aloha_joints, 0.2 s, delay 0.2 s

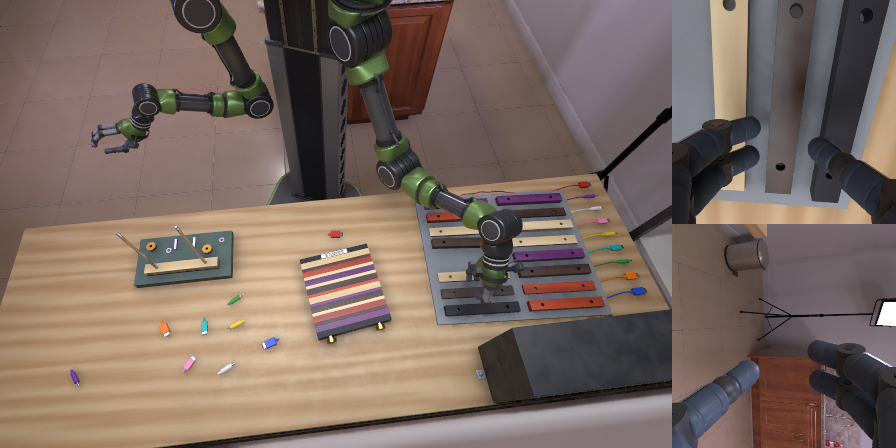R joints 50 -20 135 0 -80 0, 359 -550 968, 62 -74 -26, 17 -20 97, 34, tips 0 -26 146, 12 25 146, -12 25 146. L joints 57 27 89 22 -82 148, 436 690 924, 0 0 -100, 93 37 0, 33, tips 0 26 145, 12 -25 146, -12 -25 146. Torso joints 608. Base. Camera 878 431 1923, -45 -15 -88, -32 95 0
[0.992, 0.472, 1.552, 0.384, -1.434, 2.592, 0.26, 0.000, 0.026, 0.145, 0.012, -0.025, 0.146, -0.012, -0.025, 0.146, 0.873, -0.347, 2.353, 0.001, -1.395, -0.005, 0.27, 0.000, -0.026, 0.146, 0.012, 0.025, 0.146, -0.012, 0.025, 0.146, 0.608, 0.000, 0.000, 0.000]

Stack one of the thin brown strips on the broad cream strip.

[0.989, 0.470, 1.557, 0.383, -1.435, 2.595, 0.26, 0.000, 0.026, 0.145, 0.012, -0.025, 0.146, -0.012, -0.025, 0.146, 0.874, -0.347, 2.353, 0.002, -1.395, -0.005, 0.27, 0.000, -0.026, 0.145, 0.012, 0.024, 0.146, -0.012, 0.024, 0.146, 0.608, 0.000, 0.000, 0.000]
